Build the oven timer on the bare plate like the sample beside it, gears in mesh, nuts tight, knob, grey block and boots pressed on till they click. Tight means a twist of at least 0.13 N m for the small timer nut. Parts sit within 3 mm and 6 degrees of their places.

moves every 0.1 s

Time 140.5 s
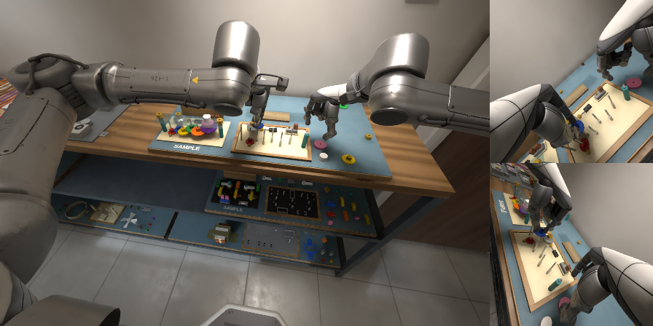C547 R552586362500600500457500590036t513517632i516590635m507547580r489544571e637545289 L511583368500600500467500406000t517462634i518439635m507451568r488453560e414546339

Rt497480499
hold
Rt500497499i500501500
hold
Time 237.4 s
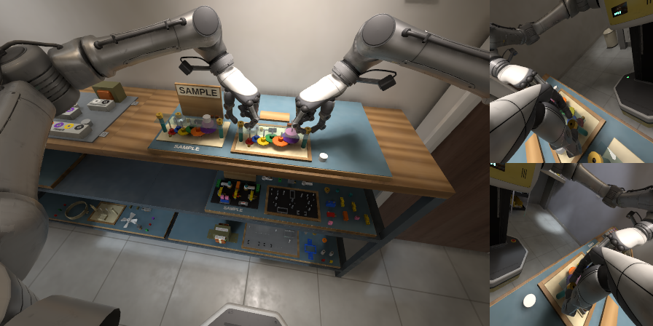C547 R545588361501600500402501482004t517536622i519565623m507547569r489545561e624541302 L499588369498600500413499549011t516469622i518429624m507453580r489457571e407542336

R500501500501556500500t500508497i501493497m500501499r500502499 L498501499501444499500
R501499500502554501500t500509497 L500499499501446499500
R501499499502551501500t500509497 L500499498501449498500
R500499499501550501500t500509497i501492497 L501499498501450498500t500498500i500502500e488502493
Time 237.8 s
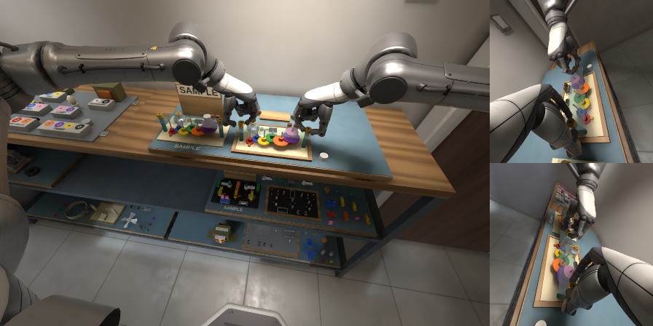C547 R546588361501600499423501564003t517537622i518566623m507548568r489547560e634535292 L499588369498600499407498464011t517469622i518429624m507453580r489457571e394536329

R500499499501552500500t500508498e499509503 L501499498501448499500t501496500i500505500
R500499499501554500500t500506498i501494497 L501499498501446499500t501496500
R501499500502555500500t500502499i500498499 L501499499501444499500t501496500i499500500
R501499500502553499500t500499500i500501500 L500499499501447500500t501496500i500499499
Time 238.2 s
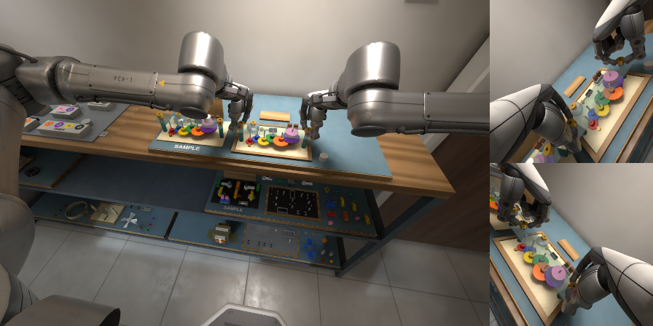C547 R545588361499600499490500599004t517537622i518567624m507548568r489547560e631538295 L499588369500600498459499409006t517465622i518431624m507453580r489457571e397539331

R501499499501534499500e479497520 L500498499502466500500t499500500i500501499
R501499499500510499500t500499500 L501498499502491501500t500497499i501505499m500500499r500500499
R501499499500480498500t500499500i500501500 L501499498500521501500t500494498i501508498m500500497r500500497
R501499499500456499500t500497500i500502500 L501499498500544501500t501491497i502509497m500500496
